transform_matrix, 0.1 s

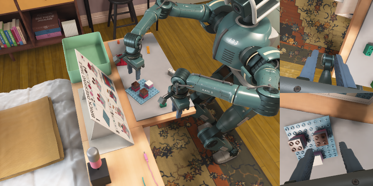R 566 -50 110, 1 0 -100, 39 -92 0, 49. L 460 243 120, 0 0 -100, 4 -100 0, 31. Base. Camera 789 861 1028, -17 -64 -75, -96 29 -3
right matrix: 0.919 0.393 0.005 0.566 0.393 -0.919 0.004 -0.050 0.006 -0.001 -1.000 0.110; gripper: 0.049
left matrix: 0.999 0.041 0.004 0.460 0.041 -0.999 -0.001 0.243 0.004 0.001 -1.000 0.120; gripper: 0.031
base: 0.000 0.000 0.000

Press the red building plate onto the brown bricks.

right matrix: 0.950 0.312 0.006 0.569 0.312 -0.950 0.003 -0.087 0.006 -0.001 -1.000 0.138; gripper: 0.072
left matrix: 0.999 0.041 0.004 0.460 0.041 -0.999 0.000 0.243 0.004 0.000 -1.000 0.120
